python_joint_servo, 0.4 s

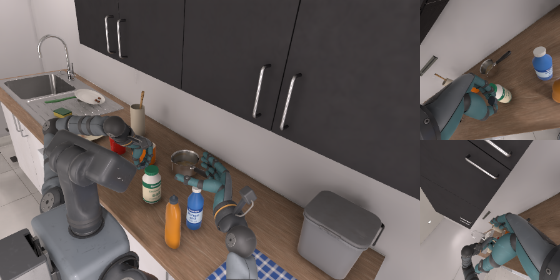R joints 123 92 -80 129 -24 33 -114, 291 -112 444, -19 97 14, 98 20 -3, 96, tips 15 -12 123, 21 106 124, 4 106 125, -13 106 121, -28 104 102. L joints 139 61 -93 127 96 -101 73, 353 201 250, 0 6 -100, -98 -20 -1, 15, tips 16 -30 124, 24 -59 126, 7 -60 125, -11 -42 56, -22 -41 51. Torso joints 707. Camera -140 -519 872, 66 56 -51, 68 -73 9
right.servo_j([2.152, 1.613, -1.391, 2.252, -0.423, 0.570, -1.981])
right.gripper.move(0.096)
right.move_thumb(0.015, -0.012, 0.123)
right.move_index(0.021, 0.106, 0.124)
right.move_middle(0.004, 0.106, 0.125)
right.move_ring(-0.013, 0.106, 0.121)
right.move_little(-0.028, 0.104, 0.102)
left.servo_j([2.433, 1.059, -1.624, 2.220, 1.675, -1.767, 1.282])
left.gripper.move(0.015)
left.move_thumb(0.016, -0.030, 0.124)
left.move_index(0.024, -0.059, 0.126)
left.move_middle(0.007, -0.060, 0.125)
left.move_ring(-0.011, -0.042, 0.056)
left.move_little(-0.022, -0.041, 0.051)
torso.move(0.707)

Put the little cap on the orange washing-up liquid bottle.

right.servo_j([2.339, 1.733, -1.006, 2.346, -1.017, 0.930, -1.127])
right.move_index(0.021, 0.107, 0.124)
right.move_middle(0.004, 0.107, 0.125)
right.move_little(-0.028, 0.105, 0.102)
left.servo_j([2.460, 0.765, -1.605, 2.123, 1.767, -1.706, 1.439])
left.gripper.move(0.000)
left.move_thumb(0.016, -0.043, 0.121)
left.move_index(0.023, -0.053, 0.123)
left.move_middle(0.006, -0.054, 0.123)
left.move_ring(-0.011, -0.043, 0.056)
